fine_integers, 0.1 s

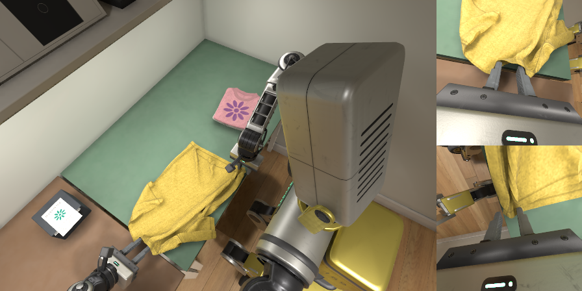R 276 -116 805, 0 0 -100, 100 4 0, 30. L 403 312 806, 3 -76 -64, -100 -4 0, 30. Base. Camera 137 228 1595, 31 -41 -86, -81 -58 -2
27634,-11649,80511,21776,22643,-70,3004,40322,31199,80629,17422,-16759,8105,3040,0,0,0

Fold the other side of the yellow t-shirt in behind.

27497,-11686,81011,21769,22648,-57,3005,40300,31549,81040,17507,-16819,7989,3040,11,3,1
